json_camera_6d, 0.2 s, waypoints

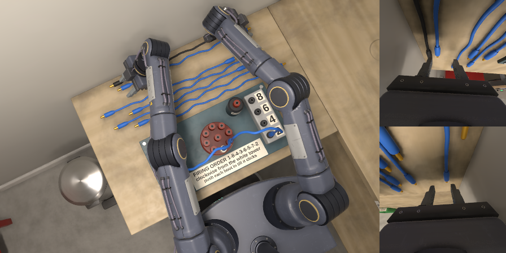R 205 -354 1160, 55 -13 82, -44 -89 15, 40. L -223 -140 1128, -54 39 74, 44 89 -15, 52. Base. Camera 1138, 0 -16 -99
{"right": {"position": [0.205, -0.354, 1.160], "rotation": [-0.709, 0.444, 0.548, -0.439, -0.886, 0.149], "gripper": 0.040}, "left": {"position": [-0.223, -0.140, 1.128], "rotation": [0.718, -0.245, 0.651, 0.437, 0.887, -0.148], "gripper": 0.052}, "base": [0.000, 0.000, 0.000]}

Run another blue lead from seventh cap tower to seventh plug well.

{"right": {"position": [0.204, -0.355, 1.164], "rotation": [-0.705, 0.444, 0.553, -0.441, -0.885, 0.148], "gripper": 0.040}, "left": {"position": [-0.224, -0.142, 1.132], "rotation": [0.709, -0.249, 0.659, 0.443, 0.885, -0.142], "gripper": 0.052}, "base": [0.000, 0.000, 0.000]}
